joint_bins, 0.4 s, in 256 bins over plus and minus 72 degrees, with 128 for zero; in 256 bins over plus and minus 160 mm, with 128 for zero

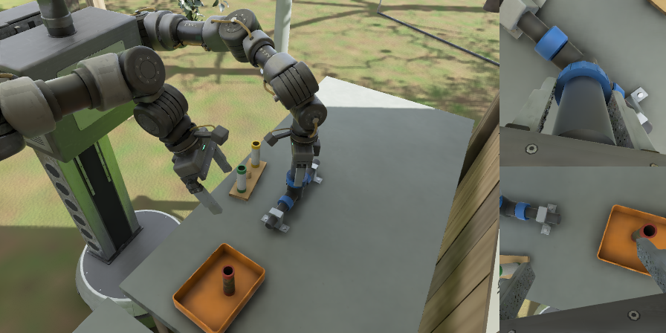R joints 119 25 -101 111 -70 0 -23, 571 -117 1079, 44 17 -88, 36 -93 0, 110. L joints 104 -1 -119 45 -79 30 161, 664 122 955, 0 0 -100, -43 90 0, 56. Torso joints 693. Base. Camera 847 -525 1602, -33 65 -69, 88 47 1

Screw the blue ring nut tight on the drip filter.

128 128 128 128 128 128 128 255 129 128 123 130 132 132 110 106 128 128 128 128
